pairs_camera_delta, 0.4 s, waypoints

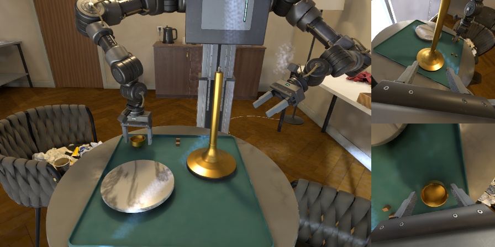R -189 67 885, -2 89 45, -99 -7 9, 84. L 264 -52 755, -82 58 4, -27 -44 86, 70. Base. Camera 1250, 2 -89 -46

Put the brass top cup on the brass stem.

R: position x=+0 y=+5 z=+2 rotation rx=+0.1 ry=+0.0 rz=-0.1 grip=-29 | L: position x=+0 y=+0 z=+0 | base forward=+0 left=+0 turn_left=+0.0
